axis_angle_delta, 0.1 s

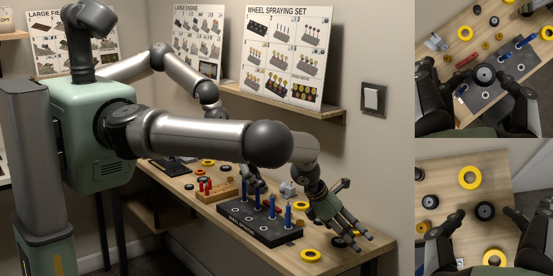R 578 -429 43, 49 -9 -87, -13 -99 3, 71, tips 0 -45 145, 23 101 131, 0 43 146, -23 101 131. L 512 -154 128, 37 -35 -86, -71 -71 -1, 43, tips 0 32 145, 23 -90 138, 0 -29 147, -23 -91 138. Base. Camera -371 -1229 718, 52 80 -31, 83 -56 -5

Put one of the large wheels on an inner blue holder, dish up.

right position: 0.0 0.0 0.0; gripper: 7.1; thumb: 0.0 0.0 0.0; index: 0.0 0.2 -0.2; middle: 0.0 0.0 0.0; ring: 0.0 0.2 -0.2
left position: 0.0 0.0 -0.7; gripper: 2.8; thumb: 0.0 -0.4 -0.1; index: 0.0 0.0 0.0; middle: 0.0 0.4 -0.1; ring: 0.0 0.0 0.0
base: 0.0 0.0 0.0
